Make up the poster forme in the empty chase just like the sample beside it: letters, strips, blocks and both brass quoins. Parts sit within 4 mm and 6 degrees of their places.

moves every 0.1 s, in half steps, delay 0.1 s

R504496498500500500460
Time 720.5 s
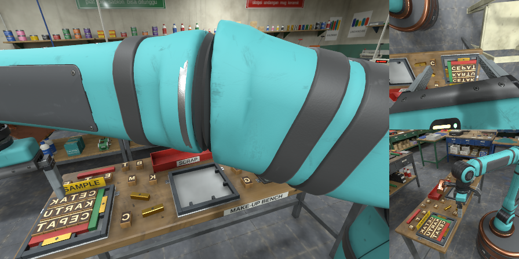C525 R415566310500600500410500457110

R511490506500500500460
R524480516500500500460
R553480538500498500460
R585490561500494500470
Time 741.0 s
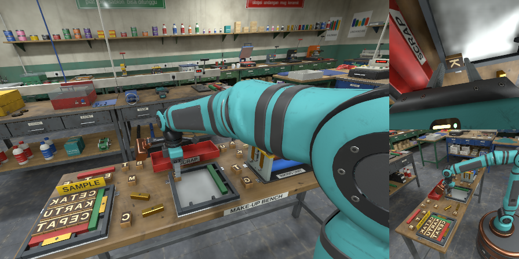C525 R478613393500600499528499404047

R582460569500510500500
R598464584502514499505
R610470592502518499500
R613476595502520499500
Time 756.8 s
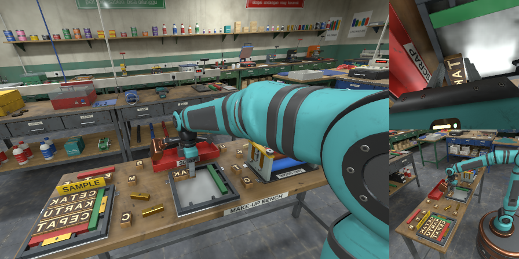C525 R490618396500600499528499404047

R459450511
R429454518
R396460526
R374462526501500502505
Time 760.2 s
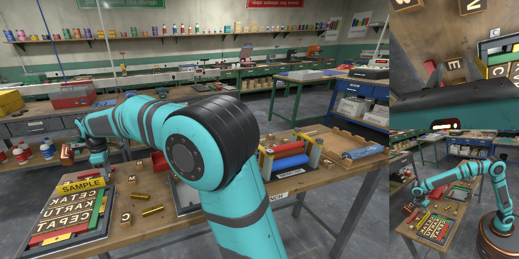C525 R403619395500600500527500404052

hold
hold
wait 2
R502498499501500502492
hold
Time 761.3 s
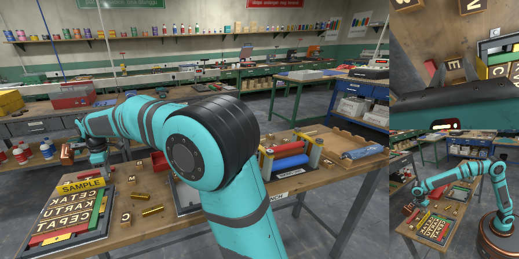C525 R402617395500600500527500404041

R543410488
R569422483
R589442479
R612472477
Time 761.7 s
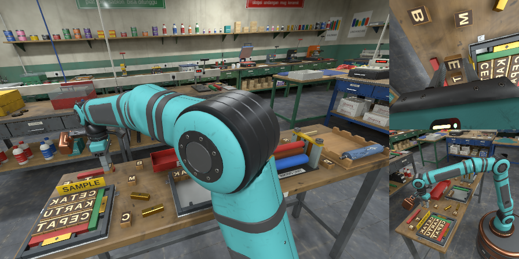C525 R411603393500600500527500404041

R632488478
R646500480
R651500487
R652502493
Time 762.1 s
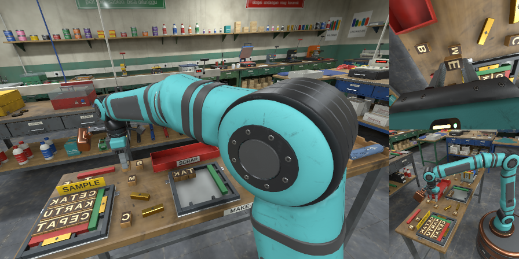C525 R435601389499600500527500404041

R652502498499498498500
R650504505
R651508511
R650512520
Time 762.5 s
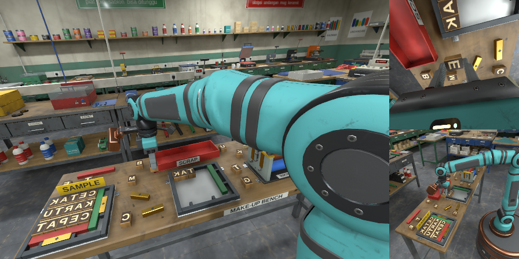C525 R462602389499600499528499404041

R648518525
R637522530
R624526529
R594526525
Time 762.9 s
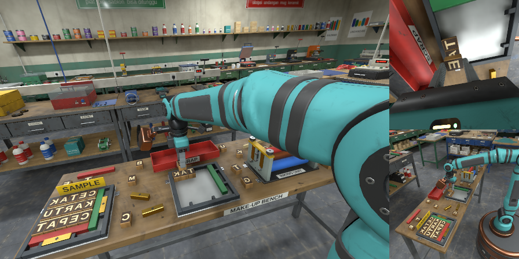C525 R488606394499600499528499404041

R563524519
R531516511
hold
R503498501
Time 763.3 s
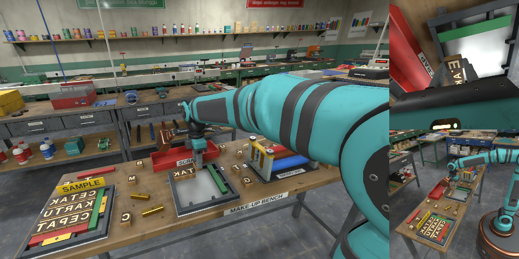C525 R499610397500600499528499404041

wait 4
R499498498
R498498496
hold
R499498498
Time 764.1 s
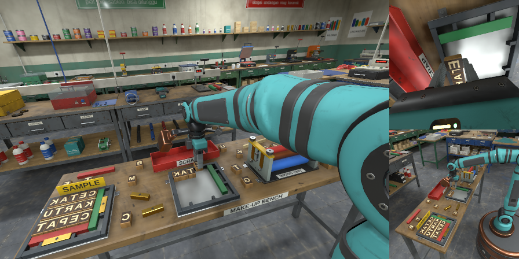C525 R499610397500600499528499404041

hold
hold
R501514497
R501528497
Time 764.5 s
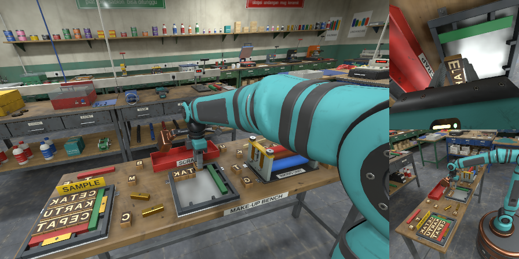C525 R498611397500600499528499404041

R499536498
R497532499
R496520502
R494510502
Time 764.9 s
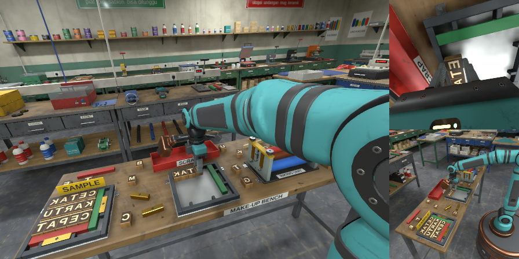C525 R498617397500600499528499404041

hold
hold
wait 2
R499498498501500502510
R499498498501500502506
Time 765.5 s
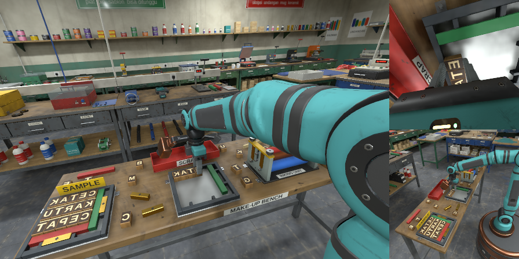C525 R498618398500600499528499404041

hold
R502496499
hold
hold
hold
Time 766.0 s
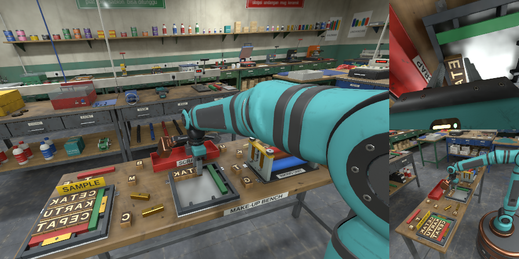C525 R497617398499600499528500404047

R498480494
R490462487
R469450468
R444452446
R419458424500502500500
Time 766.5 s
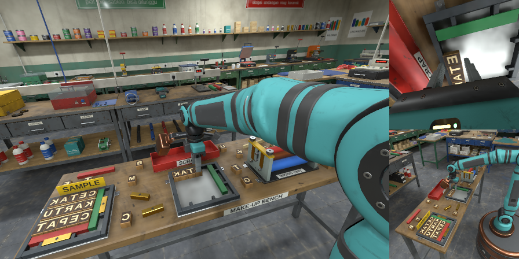C525 R494611394499600500528500404047

R404464409500502500505
R394474402500504500500
R390480397500504500500
R390490397
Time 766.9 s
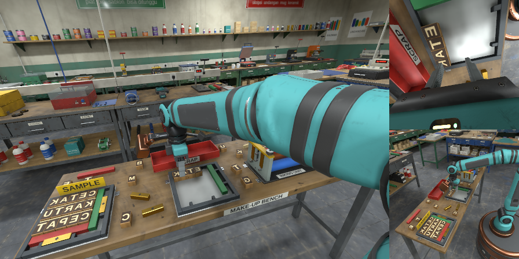C525 R477605378500600500526500404052

R390498397498504501500
R392510396499504503500
R393518398499504503500
R399524402499504503500
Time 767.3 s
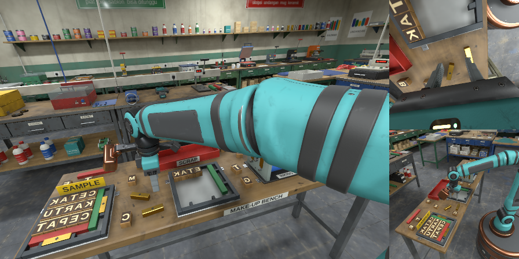C525 R457606360501600500524500403052

R408528413
R432532434
R456530458
R480520478
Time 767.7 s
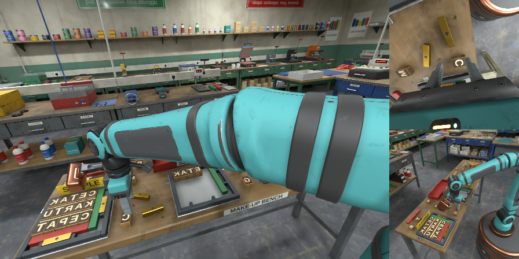C525 R441611345500600500522500403052

hold
hold
R502498499
hold
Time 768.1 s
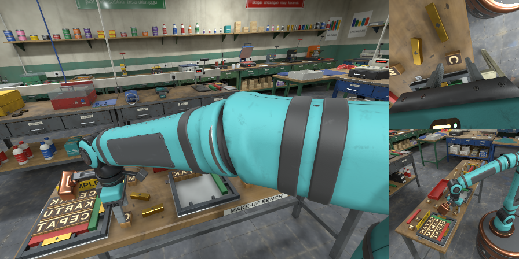C525 R440613344500600500522500403052

hold
hold
hold
R503498501
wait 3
R504514498500502500500
R504528498
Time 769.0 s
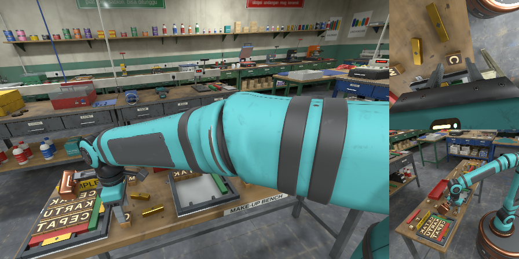C525 R440613344500600500522500403052

R504532498
R502522499
R502512499
hold
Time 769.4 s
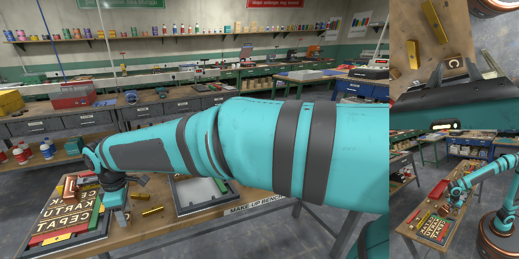C525 R440619344500600499522499402052

hold
hold
R502496499500500500483
hold
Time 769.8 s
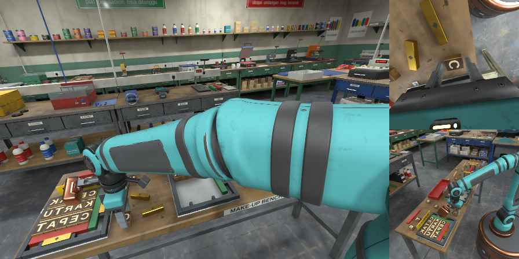C525 R440619344500600499522500402050

hold
hold
R502498499500500500492
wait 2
R502474499
R505452502
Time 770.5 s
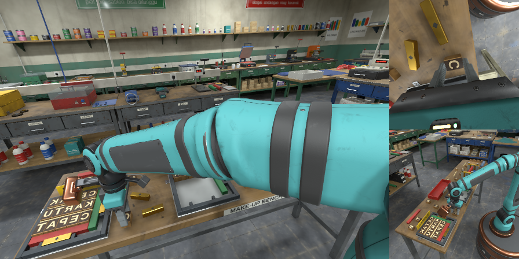C525 R440618344500600499522499402041

R515434509
R531434521
R559440546
R585450570500498500500
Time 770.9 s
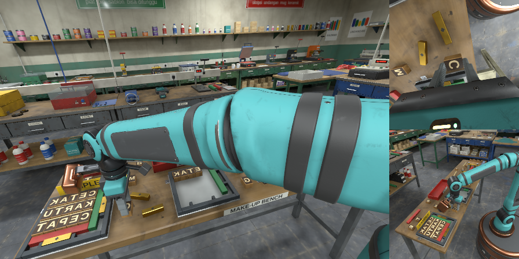C525 R444607348500600499522499402041

R605462587502496499500
R612470593502496499500
R618478595502496499500
R620484596502496499500
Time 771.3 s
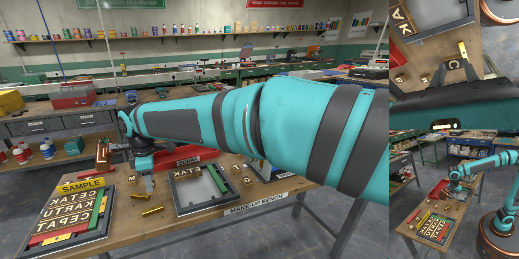C525 R464601364499600499524499403041

R620494596501496497500
R620502596501496497500
R618512597501496497500
R616520596502496499500
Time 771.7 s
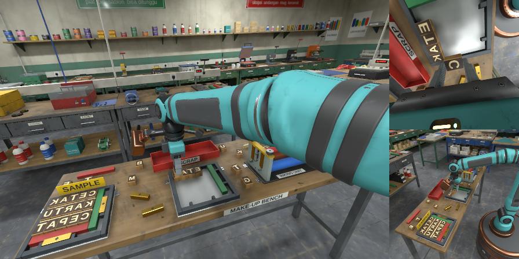C525 R485601382499600499526499404041

R609528590502496499500
R598532580
R573536558501498497500
R546534535
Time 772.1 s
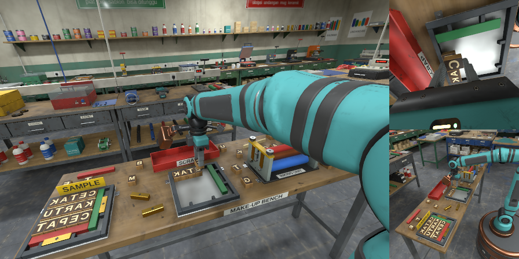C525 R503607397499600499528499404041

R520526515
hold
hold
hold
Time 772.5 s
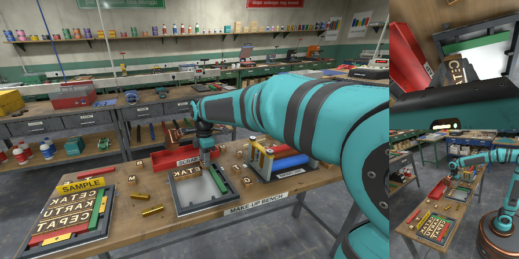C525 R505610399500600500528500404041

hold
hold
R499498498
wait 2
R499514498
R499528498
R499536498
R500532500
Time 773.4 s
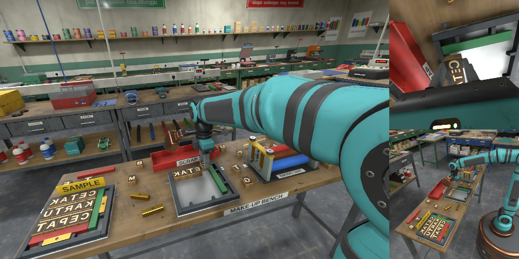C525 R505614399500600499528500404041

R498520501
R498510501
R498500501
hold
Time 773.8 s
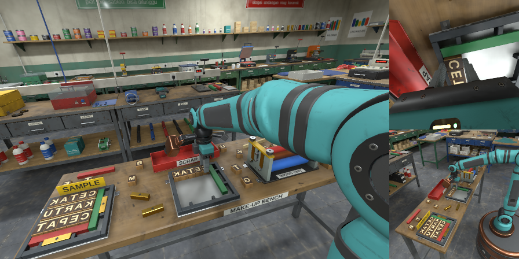C525 R505617399500600500528500404041

hold
hold
R499498498500500500510
R499498498500500500506
hold
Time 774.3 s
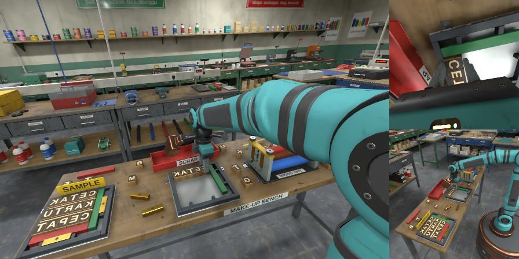C525 R504617400500600499528499404050

hold
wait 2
R503480503
R509462511
R527452532
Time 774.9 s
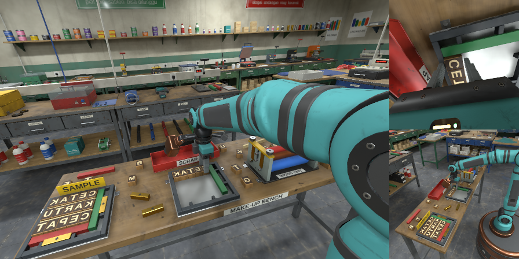C525 R505616400500600499528499404047

R544456557500498500500
R566464582500496500500
R583468597500494500471
R597474602502492499500
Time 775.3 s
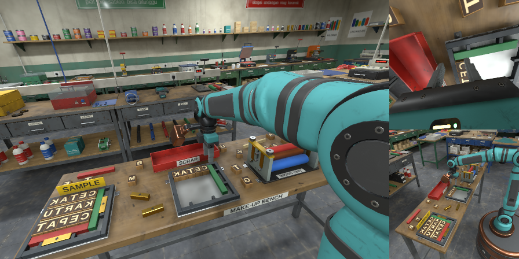C525 R513608411499600499530499405047

R605478601502492499500
R609486596502492499500
R613492590501492497500
R617500584501492497500
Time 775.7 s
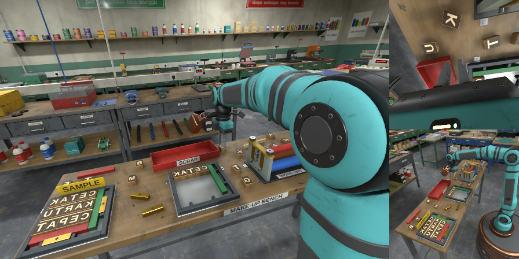C525 R532605430499600499535500406018

R621506578501490497500
R625516572502492499500
R626522565502492499500
R620526555
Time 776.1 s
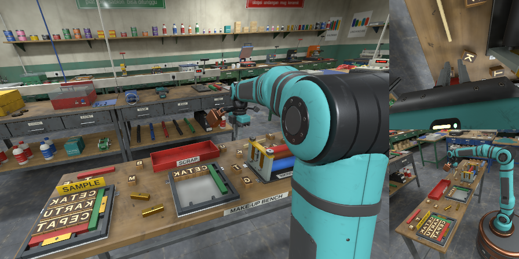C525 R554607445499600500540500408018

R609528544501496497500
R583530530
R555526517499498498500
R525516507
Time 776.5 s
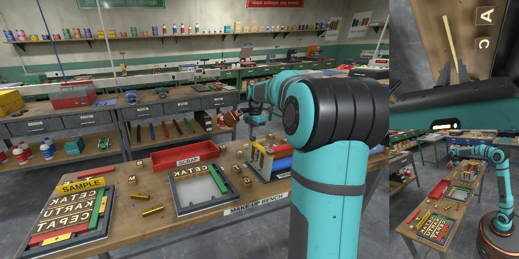C525 R573613453499600500542500409018

R509506500
hold
R499498498
hold
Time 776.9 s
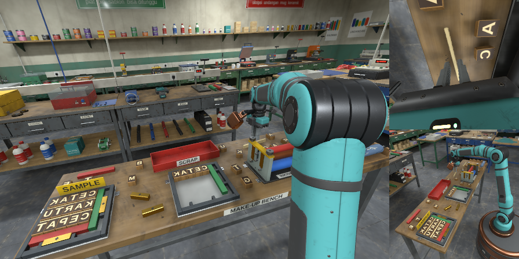C525 R575614453500600499542499409018

R499500498
R499516498
R499532498
R499534498
R499522498
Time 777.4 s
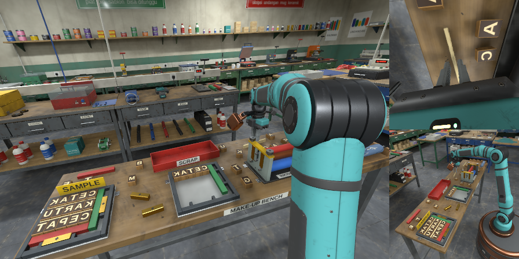C525 R575619454500600499542499409018

R498508496
hold
hold
hold
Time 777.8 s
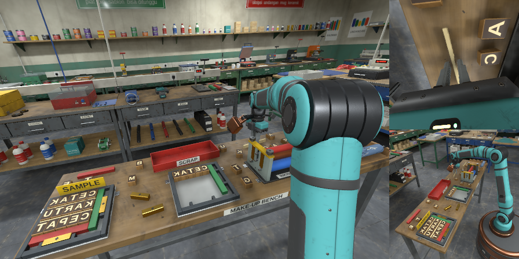C525 R575621453500600499542499409018

R501496497502500499482
hold
hold
hold
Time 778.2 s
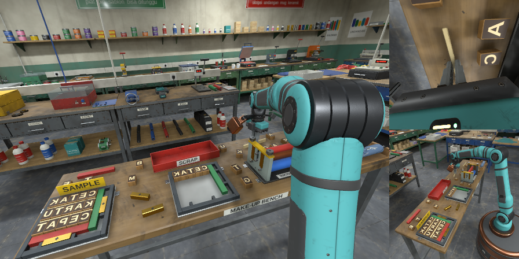C525 R575621453500600500542500409007

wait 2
R498472496
R495446493
R483424475
R464420452
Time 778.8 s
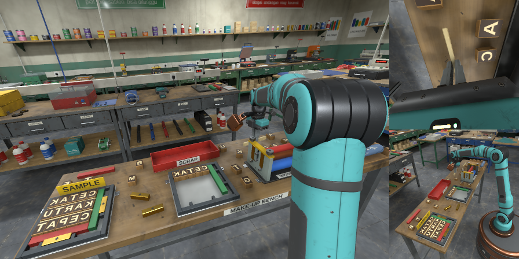C525 R574614452500600500542500409007

R443416424500502500500
R426412406500504500500
R415410395498506501500
R411410395498506501500
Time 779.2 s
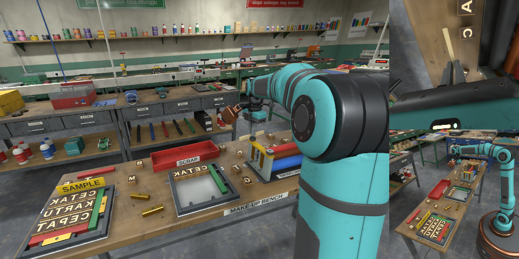C525 R562598437500600500540500408007

R406412399498506501500
R403416402500506500500
R400432404501506502500
R396456406499508503500
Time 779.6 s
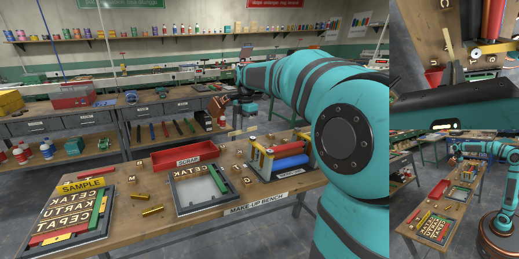C525 R545584419501600500537500407007

R394490411499508503500
R392518416498508501500
R390550421
R389572424500506500500
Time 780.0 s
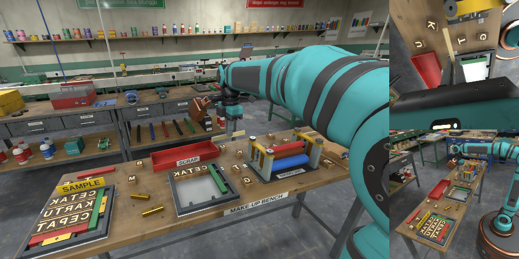C525 R526585404501600500532500405007

R386588427501506502500
R385590430501506502500
R388588437
R396582445499502503500
